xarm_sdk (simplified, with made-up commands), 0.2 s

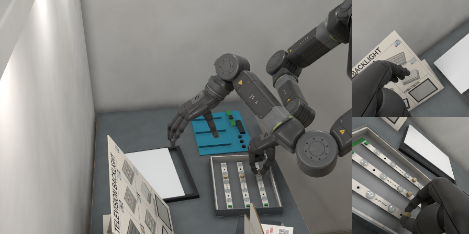R 341 -78 830, 6 -4 -100, 99 -8 7, 0, tips 17 36 124, 16 58 126, 7 45 63, -10 43 56, -22 42 51. L 554 64 1053, 0 0 -100, -100 0 0, 96, tips 15 12 123, 21 -106 124, 4 -106 125, -13 -107 122, -28 -104 102. Base. Camera 685 1439 1827, -5 -89 -46, -99 9 -5
right.set_servo_cartesian([341.2, -78.1, 830.1, 176.1, 1.8, 85.2])
right.set_gripper_position(0)
right.move_thumb(17.4, 36.1, 124.2)
right.move_index(16.1, 57.7, 125.6)
right.move_middle(6.7, 44.7, 63.2)
right.move_ring(-10.1, 43.2, 55.7)
right.move_little(-22.1, 42.0, 50.7)
left.set_servo_cartesian([553.7, 64.3, 1053.0, 179.9, 0.1, -90.0])
left.set_gripper_position(850)
left.move_thumb(15.1, 12.0, 123.1)
left.move_index(21.1, -105.6, 124.2)
left.move_middle(4.0, -106.2, 125.3)
left.move_ring(-12.5, -106.9, 121.5)
left.move_little(-28.1, -104.4, 102.2)
base.move(0.0, 0.0, 0.0)

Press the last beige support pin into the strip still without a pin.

right.set_servo_cartesian([341.6, -78.6, 836.1, 176.1, 1.8, 85.2])
right.set_gripper_position(4)
right.move_thumb(17.0, 41.3, 122.2)
right.move_index(16.6, 51.6, 123.6)
right.move_middle(6.7, 44.6, 64.6)
right.move_ring(-10.1, 42.2, 57.2)
right.move_little(-21.1, 41.0, 52.2)
left.set_servo_cartesian([553.4, 64.1, 1053.1, 179.9, 0.0, -90.0])
